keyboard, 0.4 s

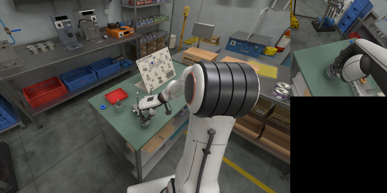R 3 662 514, -6 100 1, -97 -6 22, 2, tips 22 57 176, 34 79 178, 9 83 178, -14 60 79, -31 59 72. Base. Head -13 42. Camera 743, 0 67 74, 100 0 0

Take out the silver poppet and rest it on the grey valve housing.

> f6 s1 x2
